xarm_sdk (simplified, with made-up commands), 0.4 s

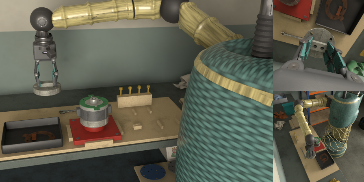R 839 71 179, 1 0 -100, 45 89 1, 46. Base. Camera -247 658 642, 66 -65 -38, -69 -72 3
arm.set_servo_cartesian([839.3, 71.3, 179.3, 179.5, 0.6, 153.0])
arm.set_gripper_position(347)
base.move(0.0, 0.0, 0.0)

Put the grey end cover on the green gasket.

arm.set_servo_cartesian([749.4, 7.8, 207.8, 179.6, 0.3, 153.0])
arm.set_gripper_position(271)
base.move(0.1, 0.0, 0.0)
